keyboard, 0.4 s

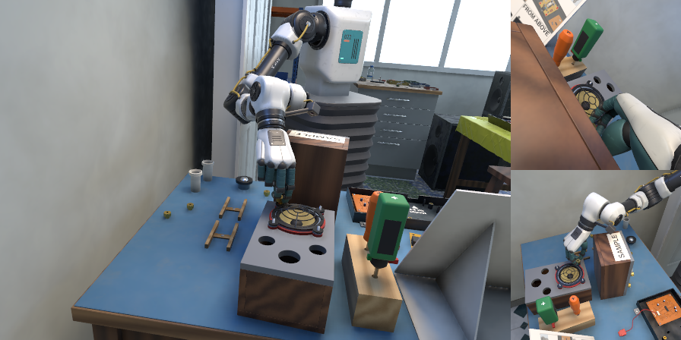R 72 316 677, 0 100 0, 19 0 -98, 5, tips 15 37 123, 25 65 126, 5 48 119, -10 42 57, -22 41 52. Base. Camera 456, 2 36 93, 100 -7 0

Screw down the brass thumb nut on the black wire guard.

> a2 f1 q32 z6 thumb 1 -3 0 index 0 3 0 middle 0 2 0 ring 0 -1 -1 little 0 0 -1
